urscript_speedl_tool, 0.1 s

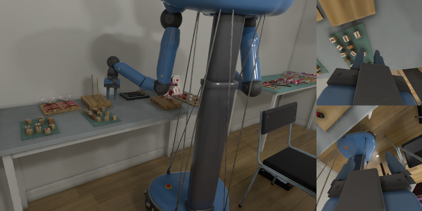R 456 419 1378, 0 100 0, 98 0 21, 94. L -273 408 1237, -8 100 3, 98 7 16, 32. Base. Camera 512, 2 34 94, 100 -6 0

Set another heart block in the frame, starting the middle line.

speedl(in_tool([0.000, 0.000, 0.000, 0.00, 0.00, 0.00]), a=5) # right
rq_move(0) # right
speedl(in_tool([-0.142, -0.059, 0.093, -0.20, -0.11, -0.40]), a=5) # left
rq_move(168) # left
set_base([0.000, 0.000, 0.00])
